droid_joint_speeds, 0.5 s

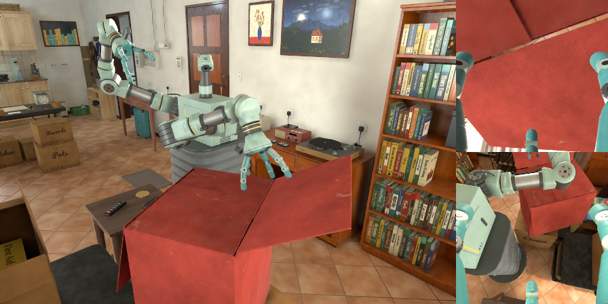R joints 111 29 -34 87 -92 127 -111, 333 -81 1559, -13 76 -63, 92 -14 -37, 142, tips 0 -82 147, 71 41 147, -71 41 147. L joints 95 9 63 118 57 109 51, 260 623 1250, 2 47 -88, -83 -48 -28, 142, tips 0 82 147, 71 -41 147, -71 -41 146. Torso joints 489. Camera 927 1199 1672, -61 -70 -35, -75 66 -1

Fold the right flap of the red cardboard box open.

[0.01, 0.00, 0.00, -0.01, 0.00, 0.01, -0.01, 0.00, 0.000, 0.000, 0.000, 0.000, 0.000, 0.000, 0.000, 0.000, 0.000, -0.09, -0.28, -0.03, 0.28, -0.02, -0.28, -0.45, 0.00, 0.000, 0.000, 0.000, 0.000, 0.000, 0.000, 0.000, 0.000, 0.000, -0.004]
